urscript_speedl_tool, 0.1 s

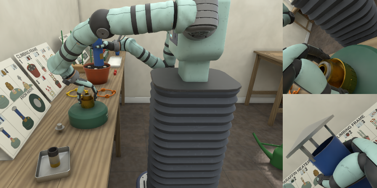R -235 181 1018, -46 4 -88, -89 0 46, 20, tips 13 21 103, 20 62 106, 5 46 105. L -237 390 834, 0 100 0, -83 0 -56, 53, tips 13 -5 105, 18 -71 105, 4 -70 106. Base. Camera 495, 1 39 92, 100 -2 0

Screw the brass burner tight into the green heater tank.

speedl(in_tool([0.000, 0.000, 0.000, 0.00, 0.00, 0.00]), a=5) # right
rq_move(239) # right
set_thumb([0.000, 0.000, 0.000]) # right
set_index([0.000, 0.000, 0.000]) # right
set_middle([0.001, -0.012, -0.013]) # right
speedl(in_tool([0.000, 0.000, 0.000, 0.01, 0.01, -0.03]), a=5) # left
rq_move(135) # left
set_thumb([0.004, 0.079, 0.010]) # left
set_index([0.004, -0.052, 0.009]) # left
set_middle([-0.004, -0.035, 0.010]) # left
set_base([0.000, 0.000, 0.00])
